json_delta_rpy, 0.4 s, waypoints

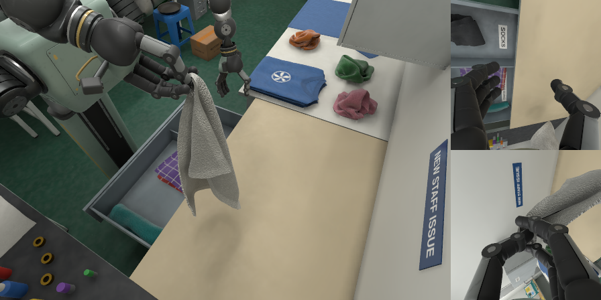R 603 -115 1336, 83 27 -49, -49 -6 -87, 0, tips 0 3 140, 23 -6 141, 0 19 150, -23 -4 141. L 483 296 951, 25 -20 -95, 97 5 25, 80, tips 0 49 145, 23 -48 147, 0 -48 147, -23 -48 147. Base. Camera 825 -371 1592, -31 50 -81, 88 47 -4

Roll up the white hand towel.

{"right": {"position": {"x": -0.3, "y": -1.3, "z": 0.1}, "thumb": {"thumb_x": 0.0, "thumb_y": 11.2, "thumb_z": -7.7}, "index": {"index_x": 0.0, "index_y": -0.2, "index_z": -0.2}, "middle": {"middle_x": 0.0, "middle_y": -23.5, "middle_z": -8.9}, "ring": {"ring_x": 0.0, "ring_y": -0.5, "ring_z": -0.4}}, "left": {"position": {"x": -0.3, "y": -0.9, "z": 0.5}, "rotation": {"roll": 0.0, "pitch": -0.1, "yaw": 0.0}, "grip": 0.64, "thumb": {"thumb_x": 0.0, "thumb_y": 0.4, "thumb_z": 0.0}, "index": {"index_x": 0.0, "index_y": -0.4, "index_z": 0.0}, "middle": {"middle_x": 0.0, "middle_y": -0.4, "middle_z": 0.0}, "ring": {"ring_x": 0.0, "ring_y": -0.4, "ring_z": 0.0}}, "base": {"forward": 0.7, "left": 3.7, "turn_left": -1.1}}
